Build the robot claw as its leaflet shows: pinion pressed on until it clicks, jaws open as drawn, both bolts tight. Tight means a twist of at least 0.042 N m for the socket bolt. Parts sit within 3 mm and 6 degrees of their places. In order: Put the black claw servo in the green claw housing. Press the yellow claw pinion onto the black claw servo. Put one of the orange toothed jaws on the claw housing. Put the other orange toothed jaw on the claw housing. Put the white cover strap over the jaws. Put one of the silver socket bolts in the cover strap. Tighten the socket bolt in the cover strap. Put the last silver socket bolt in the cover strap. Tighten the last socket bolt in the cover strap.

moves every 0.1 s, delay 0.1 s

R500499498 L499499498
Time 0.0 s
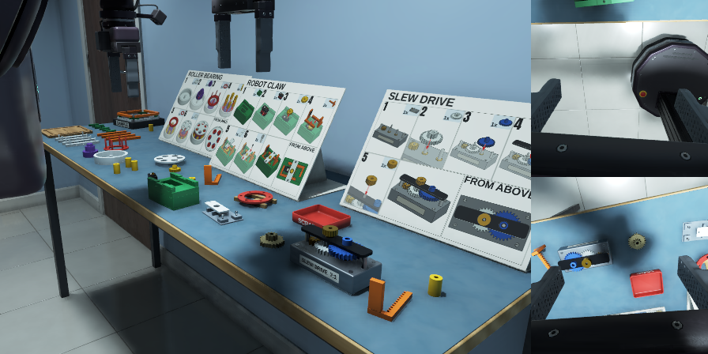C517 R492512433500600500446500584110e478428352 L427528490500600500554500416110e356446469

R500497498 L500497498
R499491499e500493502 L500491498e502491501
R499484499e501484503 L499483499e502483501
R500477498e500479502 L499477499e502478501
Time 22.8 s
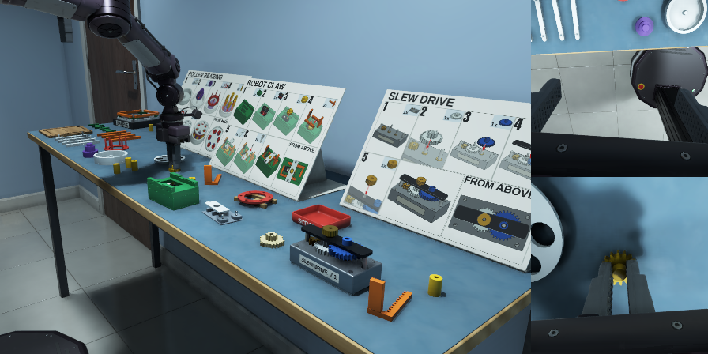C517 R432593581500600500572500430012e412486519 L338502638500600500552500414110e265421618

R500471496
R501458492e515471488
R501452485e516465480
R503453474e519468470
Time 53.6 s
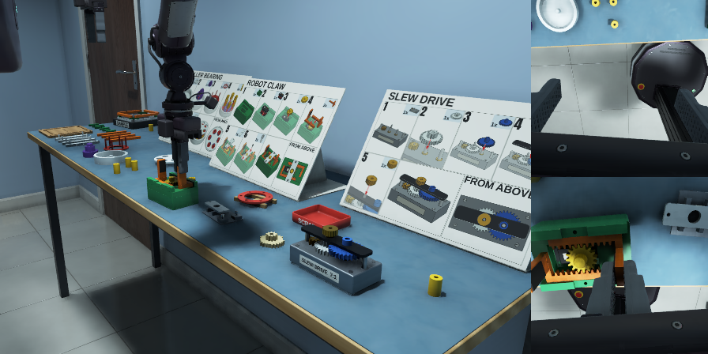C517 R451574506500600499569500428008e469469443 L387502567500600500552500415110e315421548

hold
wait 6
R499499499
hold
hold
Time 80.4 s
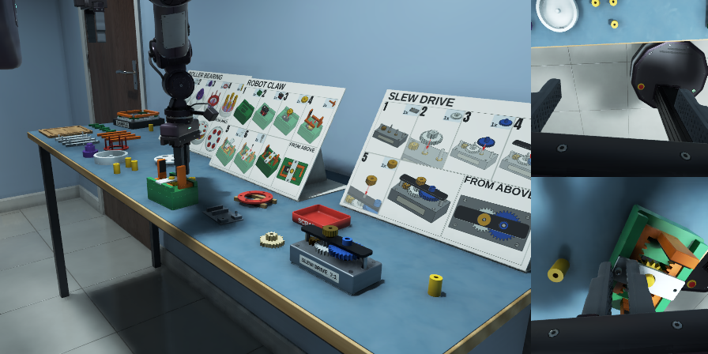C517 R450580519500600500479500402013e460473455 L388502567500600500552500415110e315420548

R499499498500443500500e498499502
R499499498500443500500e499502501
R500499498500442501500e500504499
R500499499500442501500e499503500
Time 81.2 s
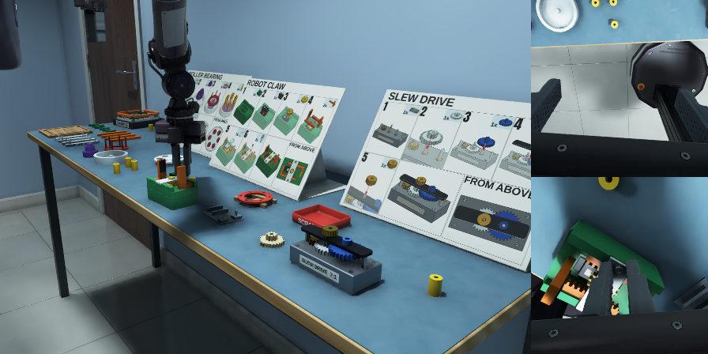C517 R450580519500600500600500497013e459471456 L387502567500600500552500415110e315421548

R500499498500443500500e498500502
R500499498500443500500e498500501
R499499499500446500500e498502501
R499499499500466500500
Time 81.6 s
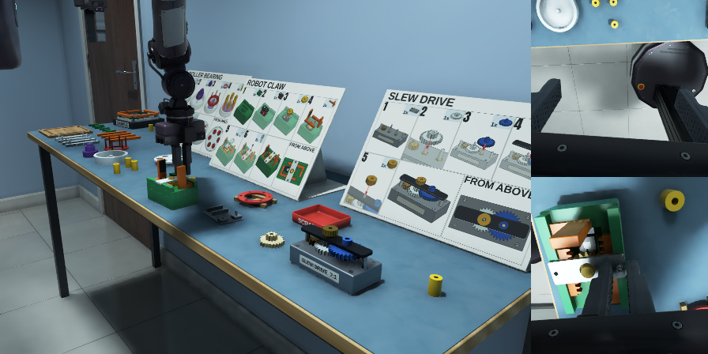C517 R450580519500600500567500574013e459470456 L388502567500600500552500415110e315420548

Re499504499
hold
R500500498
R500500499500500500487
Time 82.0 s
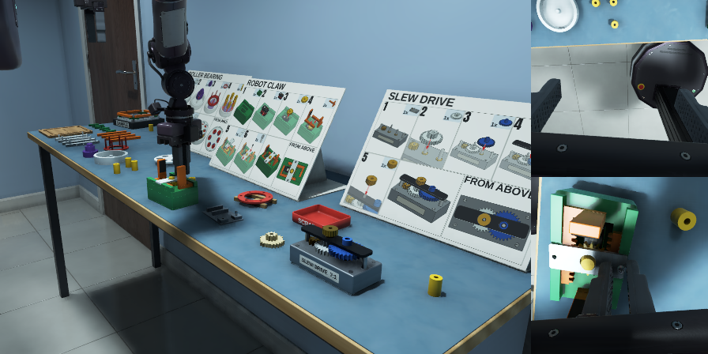C517 R450580519500600500552500586013e460471455 L387502568500600500552500415110e315421548

hold
hold
R500499498
hold
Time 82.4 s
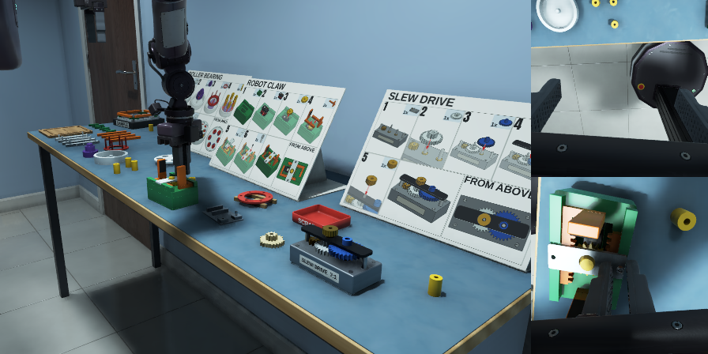C517 R450580519500600500552500586009e459471456 L387502568500600500552500415110e315421548

hold
R500499498500504500500
R500499498500524500500
R499500499501546500500
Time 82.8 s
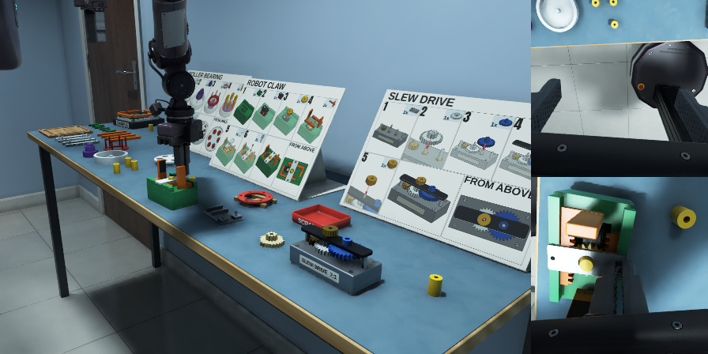C517 R450580519500600500558500582005e459472455 L387502568500600500552500415110e315421548

R499501499501556500500
R499501498500557500500
R500502498500557500500
R500502498500557500500
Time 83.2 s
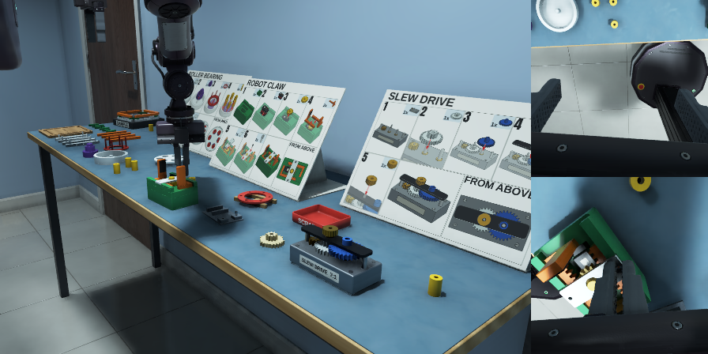C517 R450580519500600500599500512005e461478453 L387502567500600500552500415110e315421548

R500502498500557500500
R500502498500557500500
R500502498500558500500
R500502498500558500500
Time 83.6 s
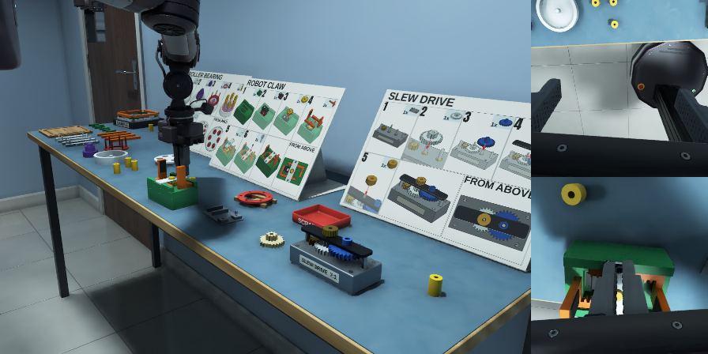C517 R450580519500600501573500432005e461486450 L387502567500600500552500415110e315421548

R500502498500557500500e497506501
R500502498500557500500e498500502
R500502497499557500500e497501503
R500502497499558500500e497501503
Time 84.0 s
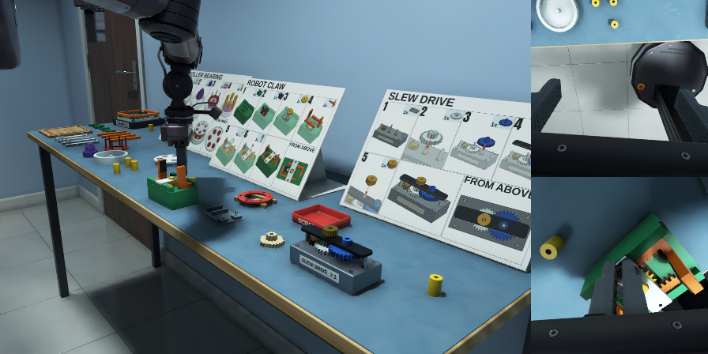C517 R450580519500600501495501400005e461489449 L387502567500600500552500415110e315420548

R500502497499558500500e497501503
R499502497500557500500e498502502
R499502497500557499500e498500502
R499502497499558500500e498498502
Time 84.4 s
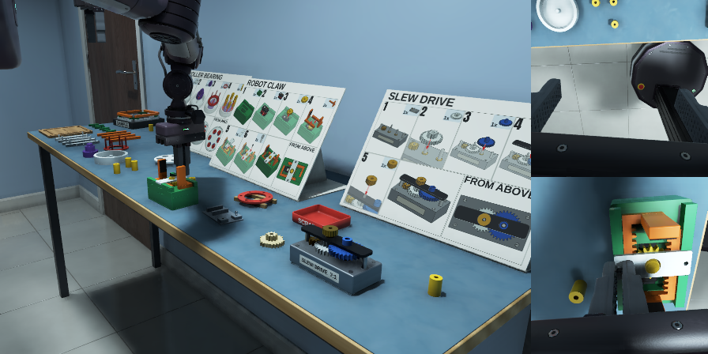C517 R450580519500600501420500440005e461489449 L387502568500600500552500415110e315420548

R499502497499557500500
R499502497500557500500e498502502
R499502497500557500500e499498502
R499501497500557500500e498501502
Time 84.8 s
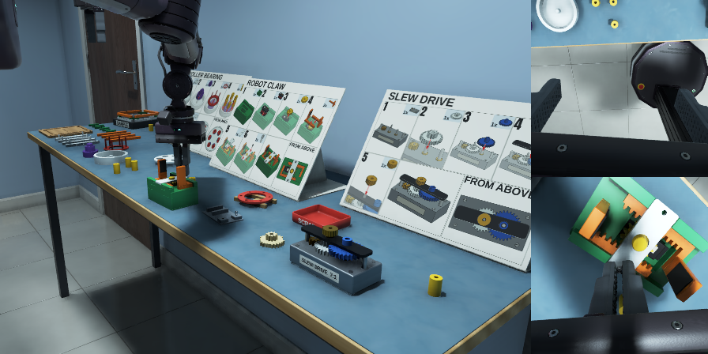C517 R450580519500600501402500522005e461489449 L387502567500600500552500415110e315420548

R499500498500558500500
R499500498500553500515
R499500498500533500507
hold
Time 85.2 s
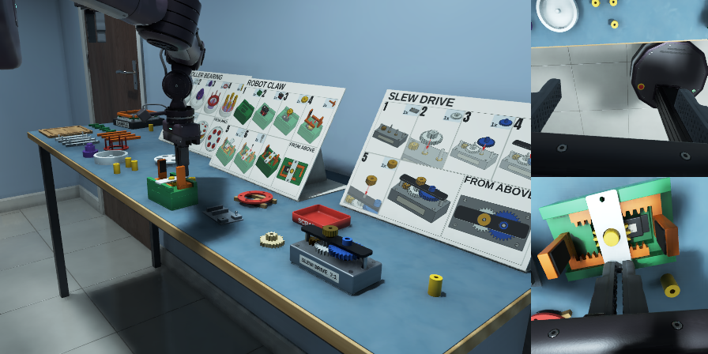C517 R450580519500600500448500585005e460492449 L388502567500600500552500415110e315420548

hold
R499499499500496501500
R499499499500476501500e500492504
R499498500501454500500
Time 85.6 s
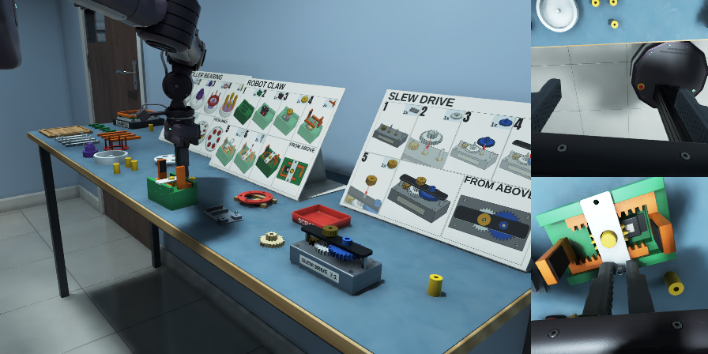C517 R450580519500600500446500584012e460492449 L387502567500600500552500415110e315420548

R500498499501444500500
R500499499500443500500
R499499499500443500500e499484508
R499499499500443500500
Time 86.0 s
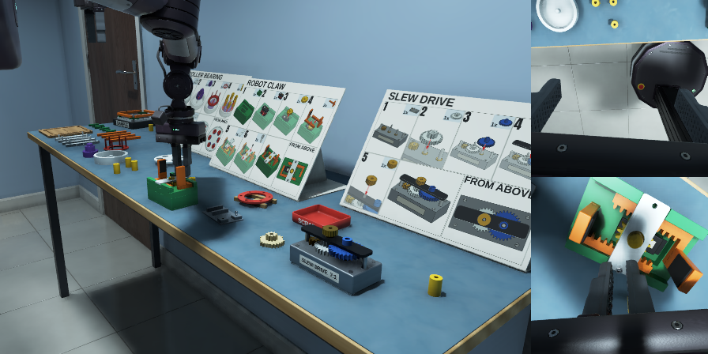C517 R450580519500600500401500517012e461487450 L388502567500600500552500415110e315420548

R500499499500442500500
R500499499500443500500
R499499498500443500500e497483507
R499499498500443500500
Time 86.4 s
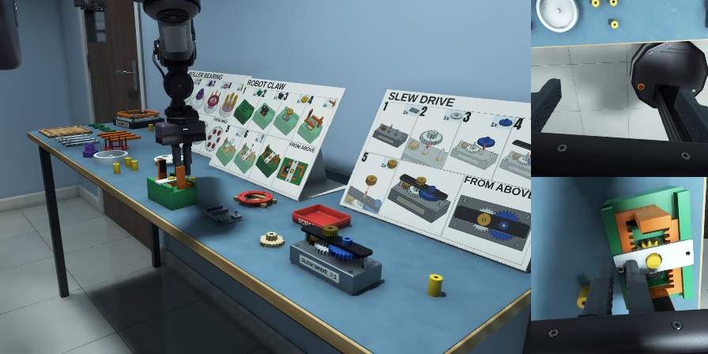C517 R450580519500600500424500435012e461480452 L387502568500600500552500415110e315421548

R500499499500442500500
R500499499500443500500
R499499499500443500500
R500499498500443501500e496492503
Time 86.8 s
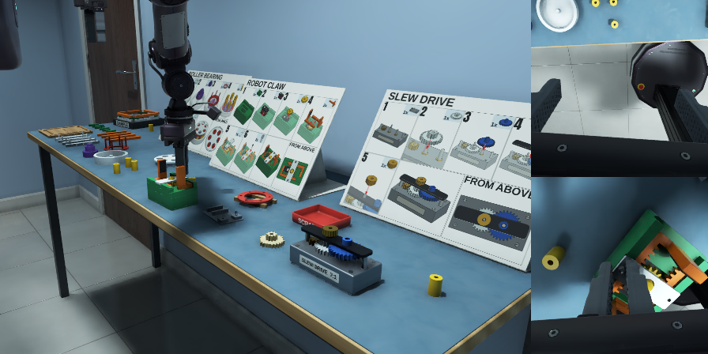C517 R450580519500600500501500400012e459473455 L387502568500600500552500415110e315421548

R500499498500443501500e499501500
R500499499501443500500e500502500
R500499499501443500500e499500501
R500499498500442500500e498500502
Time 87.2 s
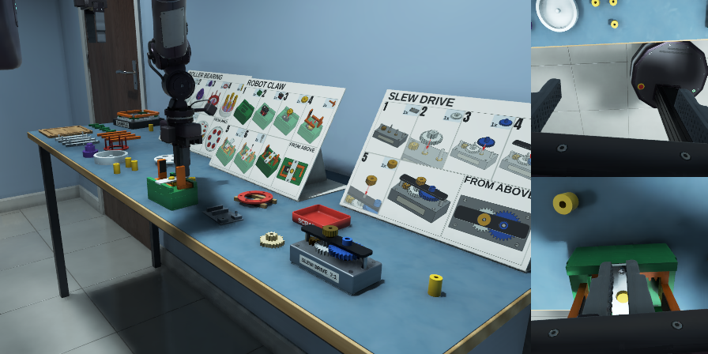C517 R450580519500600500577500436012e459471456 L388502567500600500552500415110e315420548

R499499498500442500500e499503502
R499499499500443500500e498502502
R500499499500443500500e498502501
R500499498500442500500e499502500
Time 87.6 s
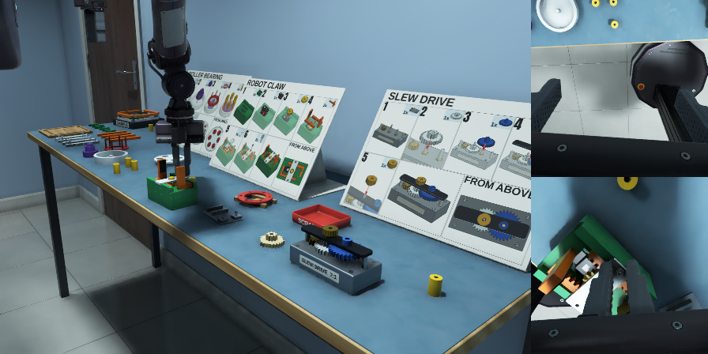C517 R450580519500600500598500518012e459471456 L387502568500600500552500415110e315420548

R500499498500443500500e499502501
R499500499500447500500
R499499499500467500500e497499503
R499499499500488500500
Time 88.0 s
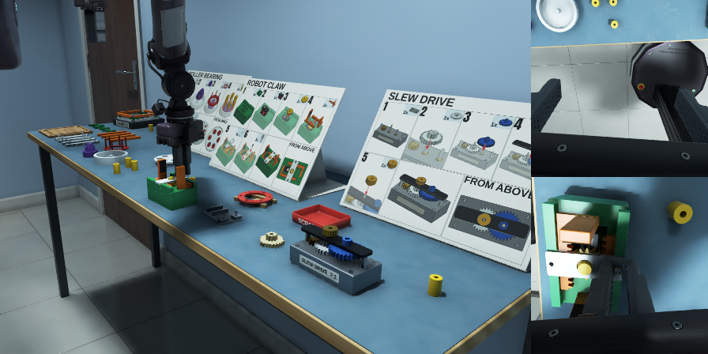C517 R450580519500600500555500583012e459470456 L388502567500600500552500415110e315420548

hold
hold
R500499497
R500498496
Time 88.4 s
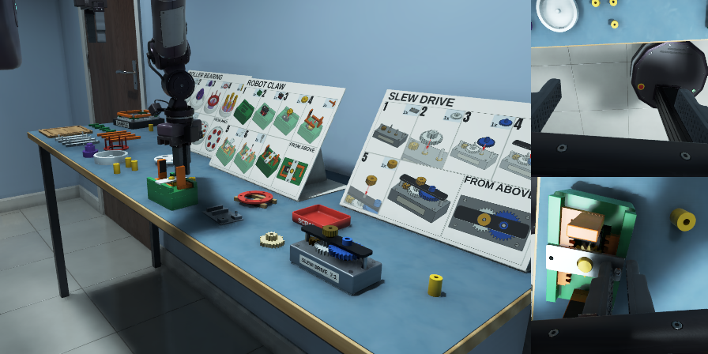C517 R450580519500600500552500586012e459470456 L388502567500600500552500415110e315420548

hold
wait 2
R500500499500500500488
hold
R499499498
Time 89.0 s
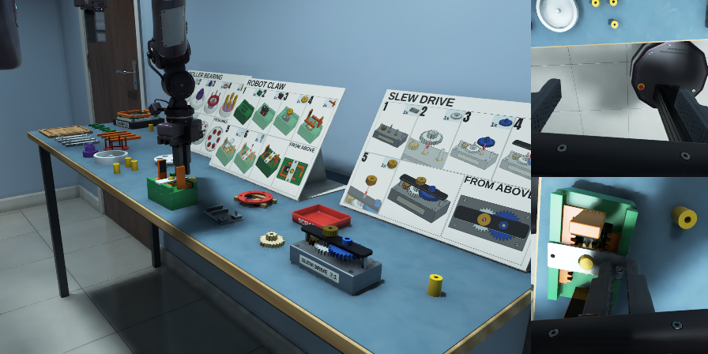C517 R450580519500600500552500586012e459470456 L387502567500600500552500415110e315420548

hold
hold
hold
R500499499500513500500
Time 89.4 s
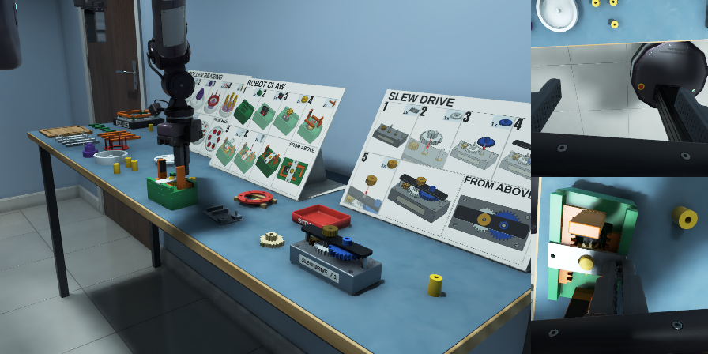C517 R450580518500600500552500586005e459470456 L388502568500600500552500415110e315420548

R500500498501536500500
R500500498501552500500
R500501498500557500500
R499502498500557500500
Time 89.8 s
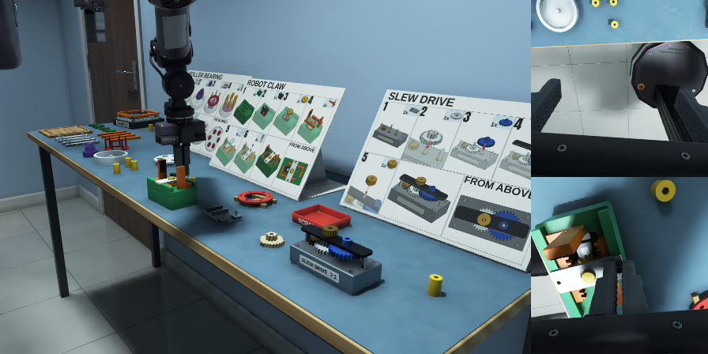C517 R450580518500600500590500544005e461474454 L387502567500600500552500415110e315420548

R499502498500557500500
R499503498500558500500
R500503498500558500500
R500503498500557500500
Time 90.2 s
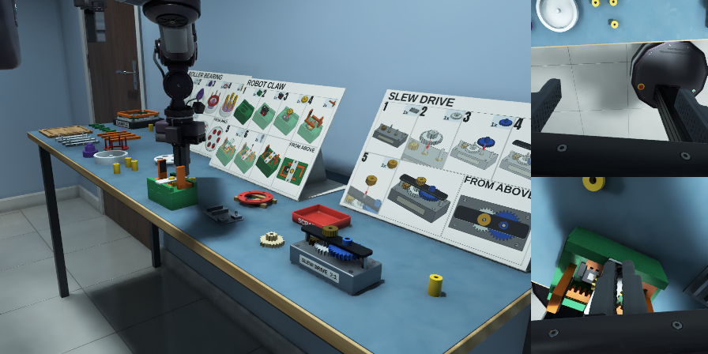C517 R450580519500600500591500459005e461482451 L387502567500600500552500415110e315420548

R500503498500557500500
R500503498500557500500
R500503498500557500500e498505499
R500503498500558500500e498501502
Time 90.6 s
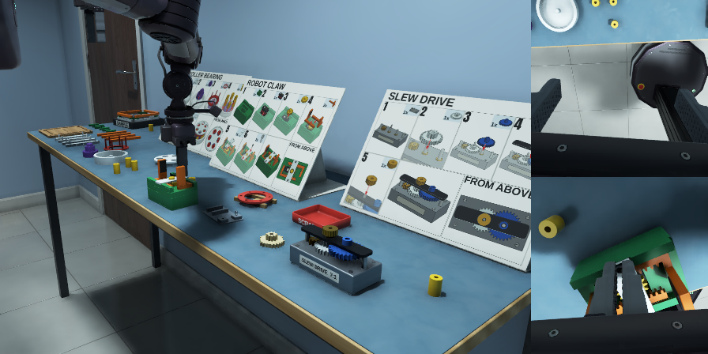C517 R450580519500600500527500404005e461489449 L387502567500600500552500415110e316420548

R500503497500557500500e498502503
R500503497500557500500e499500502
R500503497500557500500e499501501
R500503497499558500500e497503502
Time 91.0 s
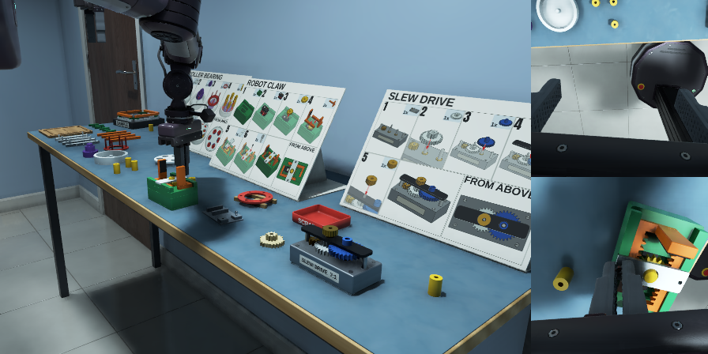C517 R450580519500600501444500417005e461488449 L387502568500600500552500415110e316420548

R500503497499558500500e497501503
R500502497500557500500e498500503
R499502497500557500500e498502502
R499502497500558500500e498503502
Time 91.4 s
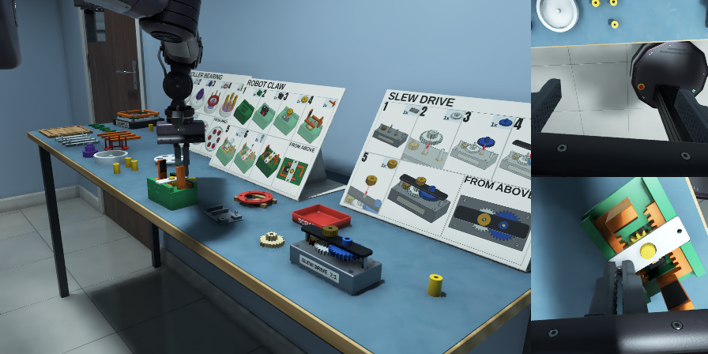C517 R450580519500600501401500489005e461488449 L387502568500600500552500415110e316420548

R499502497500558500500e498501503
R499501497499557500500e497500503
R499500497499557500500
R499500498500544500514
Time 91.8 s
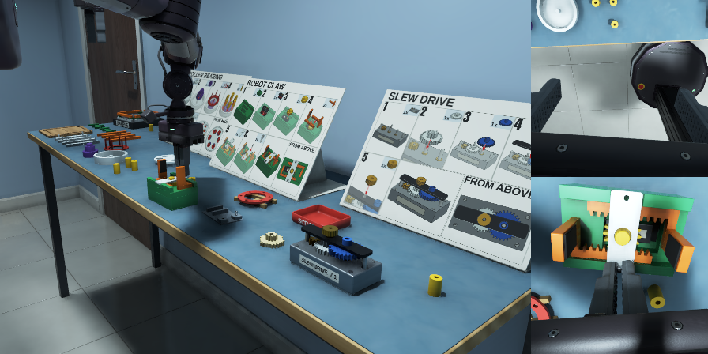C517 R450580519500600500428500570005e461489449 L387502568500600500552500415110e315420548

R499500498500521500508
hold
R499500498500500500500
hold
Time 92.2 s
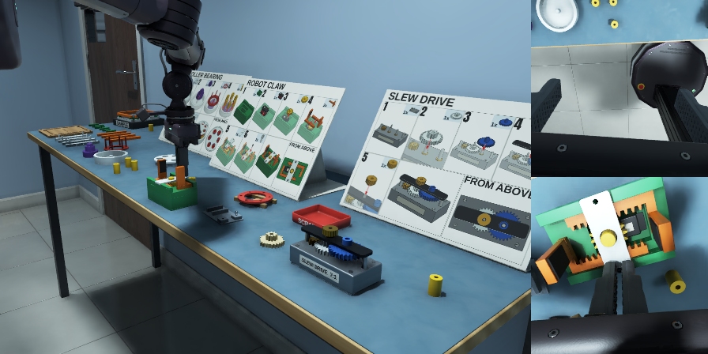C517 R450580518500600500452500588007e461491449 L388502567500600500552500415110e315420548

R500500499
R500499499501487500500
R500498499501464500500
R500498498500448500500e501485506
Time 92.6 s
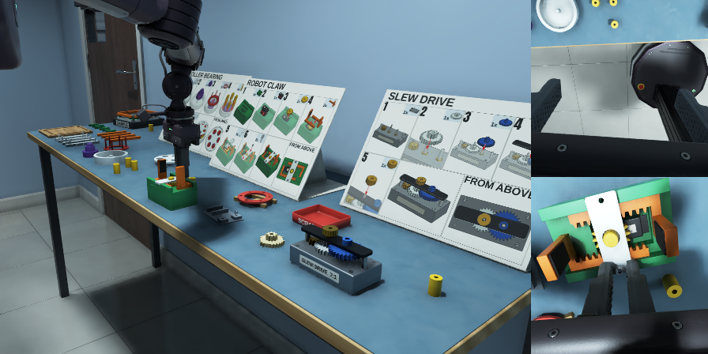C517 R450580518500600500439500579013e461491448 L388502568500600500552500415110e315420548

R499499499500443500500
R499499499500443500500
R500499499500443500500
R500499499500443500500e498483508
